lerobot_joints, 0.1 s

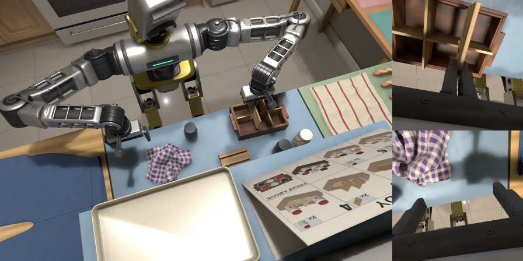R joints 118 55 -102 128 -71 89 -109, 327 -187 981, 0 0 -100, 0 -100 0, 110. L joints 92 82 -80 135 99 -98 50, 298 297 947, 1 0 -100, -5 -100 0, 5. Torso joints 350. Base. Camera 713 -22 1849, -38 7 -92, 28 96 -4
{"right_j1.pos": 118.4, "right_j2.pos": 54.9, "right_j3.pos": -102.4, "right_j4.pos": 128.2, "right_j5.pos": -70.6, "right_j6.pos": 88.8, "right_j7.pos": -108.6, "right_grip.pos": 100, "left_j1.pos": 92.1, "left_j2.pos": 81.9, "left_j3.pos": -79.8, "left_j4.pos": 134.6, "left_j5.pos": 98.7, "left_j6.pos": -98.2, "left_j7.pos": 50.4, "left_grip.pos": 4, "t1.pos": 350.2, "forward.pos": 0.0, "left.pos": 0.0, "turn_left.pos": 0.0}

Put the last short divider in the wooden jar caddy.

{"right_j1.pos": 118.4, "right_j2.pos": 54.9, "right_j3.pos": -102.4, "right_j4.pos": 128.2, "right_j5.pos": -70.6, "right_j6.pos": 88.8, "right_j7.pos": -108.6, "right_grip.pos": 100, "left_j1.pos": 91.4, "left_j2.pos": 82.1, "left_j3.pos": -80.3, "left_j4.pos": 134.9, "left_j5.pos": 97.8, "left_j6.pos": -97.5, "left_j7.pos": 50.4, "left_grip.pos": 0, "t1.pos": 350.2, "forward.pos": 0.0, "left.pos": 0.0, "turn_left.pos": 0.0}
